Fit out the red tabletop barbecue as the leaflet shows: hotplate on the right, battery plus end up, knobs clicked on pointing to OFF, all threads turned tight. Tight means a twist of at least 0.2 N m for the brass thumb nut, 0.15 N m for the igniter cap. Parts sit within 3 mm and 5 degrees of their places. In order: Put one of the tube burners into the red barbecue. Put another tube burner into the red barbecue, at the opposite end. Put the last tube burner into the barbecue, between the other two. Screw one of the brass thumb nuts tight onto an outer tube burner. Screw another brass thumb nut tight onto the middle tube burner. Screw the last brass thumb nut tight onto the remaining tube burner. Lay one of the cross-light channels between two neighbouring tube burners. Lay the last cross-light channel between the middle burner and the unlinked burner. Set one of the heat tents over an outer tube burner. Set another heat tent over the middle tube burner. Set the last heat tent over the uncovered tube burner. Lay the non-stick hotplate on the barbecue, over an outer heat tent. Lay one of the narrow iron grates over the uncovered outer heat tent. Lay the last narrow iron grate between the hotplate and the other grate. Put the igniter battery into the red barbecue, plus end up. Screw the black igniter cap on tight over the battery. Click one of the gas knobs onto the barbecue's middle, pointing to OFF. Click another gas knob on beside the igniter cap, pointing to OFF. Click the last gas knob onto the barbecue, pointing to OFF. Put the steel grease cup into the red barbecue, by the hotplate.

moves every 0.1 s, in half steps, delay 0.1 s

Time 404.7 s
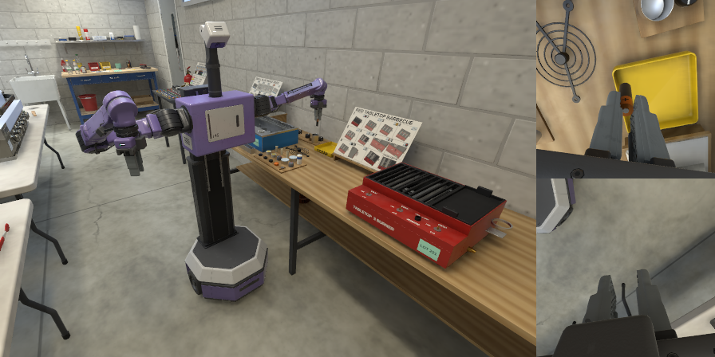C527 R389598460500600500503500400024e331584505 L581623701501600501599499517013e501592690

L532482368498522501500e541478495
L538482369498524501500e550476492
L542482369500524500500e565478485
L544482371498522499500
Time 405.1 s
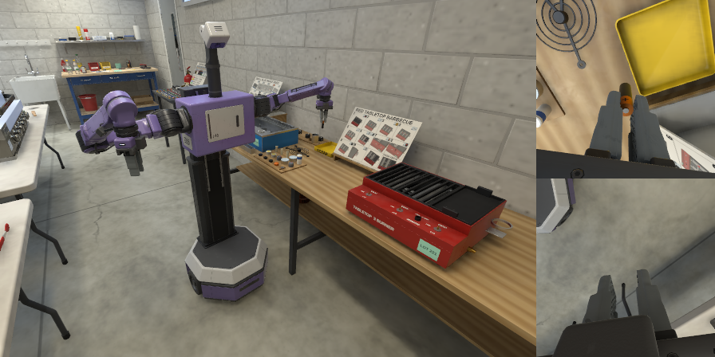C527 R389598460500600500503500400024e331584505 L586620678501600500600499504013e507589690

L545482372498522499500
L545482373498522499500
L546482376500522500500
L546482376500522500500
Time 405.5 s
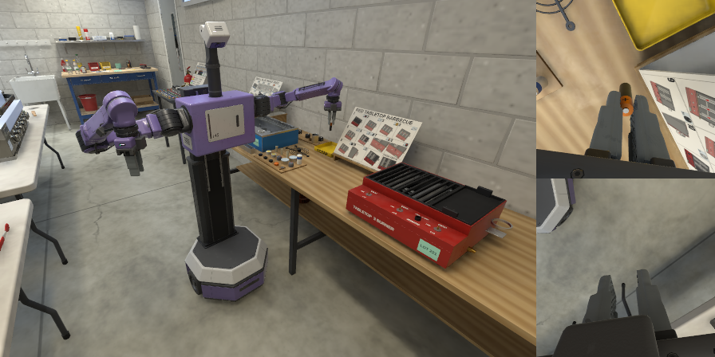C527 R389598460500600500503500400024e331584505 L594617656500600500599499490013e519585686

L548480377498522499500
L550480377498522499500
L556480379499522498500
L560482380501522498500
